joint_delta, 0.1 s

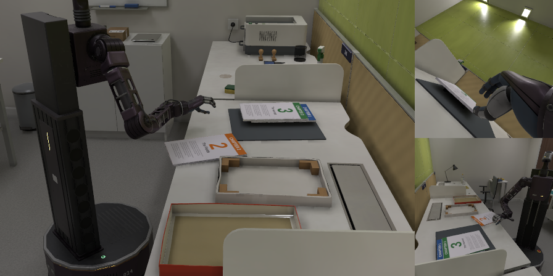R joints -8 38 -24 113 -65 -54 94, 480 -277 92, 76 -30 -57, 53 -21 82, 26, tips 12 20 104, 18 58 105, 3 59 105, -10 59 102, -23 61 92. Torso joints 643. Base. Camera -743 -1676 812, 59 69 -42, 76 -65 -1

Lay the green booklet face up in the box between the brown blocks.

R635408487381520466434501t500500500i500500500m500499500r500500500l500500500 B500500500
